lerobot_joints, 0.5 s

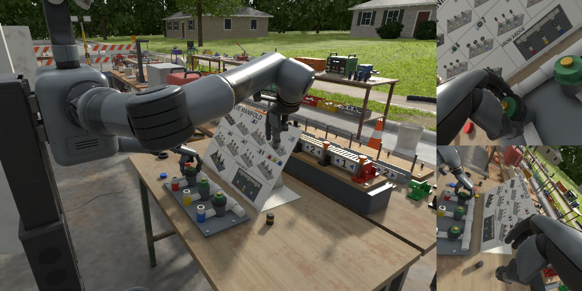R joints 26 97 -16 106 123 -67 -39, 519 -361 369, 0 0 -100, 54 84 0, 46, tips 17 16 124, 26 78 125, 6 78 125, -13 40 67. L joints 4 28 -49 119 -10 -78 57, 452 77 87, 0 1 -100, -100 0 0, 52, tips 18 -14 124, 27 -82 125, 6 -83 125, -13 -40 65. Torso joints 768. Base. Camera -13 -903 665, 49 78 -39, 85 -53 0
{"right_j1.pos": 26.3, "right_j2.pos": 97.2, "right_j3.pos": -15.6, "right_j4.pos": 106.0, "right_j5.pos": 123.2, "right_j6.pos": -67.3, "right_j7.pos": -38.8, "right_grip.pos": 47, "right_thumb_x.pos": 17.0, "right_thumb_y.pos": 15.7, "right_thumb_z.pos": 123.9, "right_index_x.pos": 26.3, "right_index_y.pos": 77.7, "right_index_z.pos": 124.7, "right_middle_x.pos": 5.6, "right_middle_y.pos": 77.7, "right_middle_z.pos": 124.6, "right_ring_x.pos": -13.1, "right_ring_y.pos": 40.3, "right_ring_z.pos": 66.5, "left_j1.pos": 3.9, "left_j2.pos": 28.0, "left_j3.pos": -49.4, "left_j4.pos": 118.8, "left_j5.pos": -9.9, "left_j6.pos": -78.2, "left_j7.pos": 57.4, "left_grip.pos": 54, "left_thumb_x.pos": 17.6, "left_thumb_y.pos": -13.8, "left_thumb_z.pos": 123.9, "left_index_x.pos": 26.8, "left_index_y.pos": -82.1, "left_index_z.pos": 124.8, "left_middle_x.pos": 5.6, "left_middle_y.pos": -82.7, "left_middle_z.pos": 124.6, "left_ring_x.pos": -13.1, "left_ring_y.pos": -40.3, "left_ring_z.pos": 64.9, "t1.pos": 768.0, "forward.pos": 0.0, "left.pos": 0.0, "turn_left.pos": 0.0}

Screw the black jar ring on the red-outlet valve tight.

{"right_j1.pos": 26.2, "right_j2.pos": 97.4, "right_j3.pos": -15.6, "right_j4.pos": 106.0, "right_j5.pos": 123.3, "right_j6.pos": -67.3, "right_j7.pos": -38.9, "right_grip.pos": 47, "right_thumb_x.pos": 17.1, "right_thumb_y.pos": 15.7, "right_thumb_z.pos": 123.9, "right_index_x.pos": 26.8, "right_index_y.pos": 77.7, "right_index_z.pos": 124.7, "right_middle_x.pos": 5.6, "right_middle_y.pos": 77.6, "right_middle_z.pos": 124.6, "right_ring_x.pos": -13.2, "right_ring_y.pos": 40.3, "right_ring_z.pos": 66.3, "left_j1.pos": 18.6, "left_j2.pos": 52.9, "left_j3.pos": -52.3, "left_j4.pos": 122.4, "left_j5.pos": 41.4, "left_j6.pos": -50.2, "left_j7.pos": 6.5, "left_grip.pos": 38, "left_thumb_x.pos": 18.6, "left_thumb_y.pos": -40.8, "left_thumb_z.pos": 117.9, "left_index_x.pos": 25.8, "left_index_y.pos": -67.1, "left_index_z.pos": 122.8, "left_middle_x.pos": 5.6, "left_middle_y.pos": -68.7, "left_middle_z.pos": 121.6, "left_ring_x.pos": -13.2, "left_ring_y.pos": -40.3, "left_ring_z.pos": 59.2, "t1.pos": 768.4, "forward.pos": 0.0, "left.pos": 0.0, "turn_left.pos": 0.0}
